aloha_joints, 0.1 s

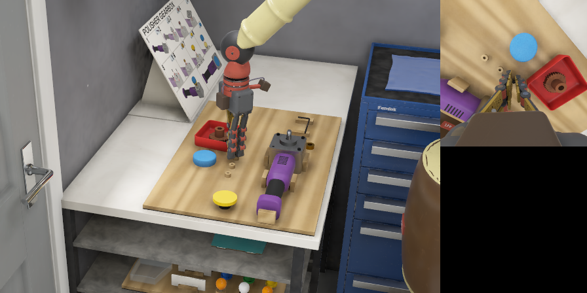R joints 7 25 30 83 0 42 -47, 641 -79 43, 0 0 -100, 64 -77 0, 7. Torso joints 258. Base. Camera 385 1549 943, 15 -87 -48, -98 -19 2
[0.129, 0.443, 0.524, 1.444, -0.004, 0.725, -0.823, 0.05, 0.258, 0.000, 0.000, 0.000]

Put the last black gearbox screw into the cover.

[0.128, 0.439, 0.523, 1.446, -0.004, 0.728, -0.823, 0.00, 0.258, 0.000, 0.000, 0.000]
